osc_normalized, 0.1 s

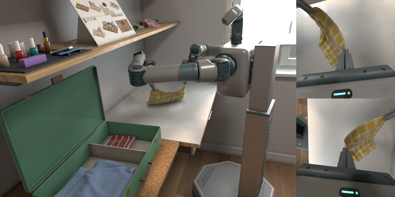R 422 -82 180, 19 28 -94, 97 11 23, 2. L 575 119 177, -21 -28 -94, -33 92 -20, 2. Base. Camera -290 1413 738, 54 -75 -38, -83 -56 -7

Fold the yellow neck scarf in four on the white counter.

[0.007, -0.008, 0.045, 0.023, -0.004, -0.018, 0.98, -0.039, 0.021, 0.044, -0.017, 0.024, 0.079, 1.00, 0.000, 0.000, 0.000]
